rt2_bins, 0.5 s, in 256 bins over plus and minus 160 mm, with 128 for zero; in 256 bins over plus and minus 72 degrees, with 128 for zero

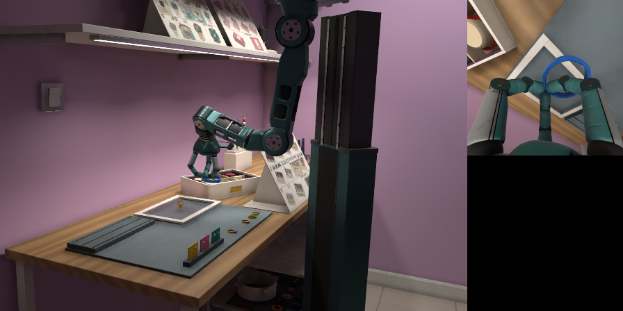R 275 -279 120, 5 -9 -99, 55 84 -5, 5, tips 0 -10 136, 11 6 137, -9 5 136. Base. Camera 783 1263 489, -37 -91 -17, -93 37 2

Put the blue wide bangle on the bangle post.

0 95 42 128 124 125 114 255 128 128 129 128 127 128 129 128 127 128 128 128
